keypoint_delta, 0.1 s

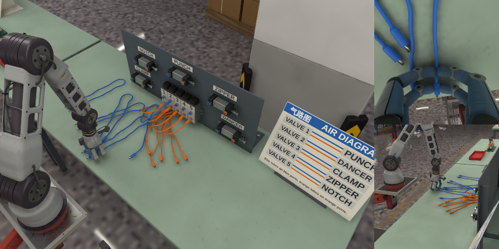R -448 1087 799, -7 100 -6, 65 0 -76, 1, tips 19 -9 129, 18 8 129, -18 12 130, -18 -12 130. Base. Camera 1089, -2 74 67, 100 2 0

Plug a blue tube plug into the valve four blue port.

R500477500503500497497500503t500508496i500488493m500485492r500515492 B500500500
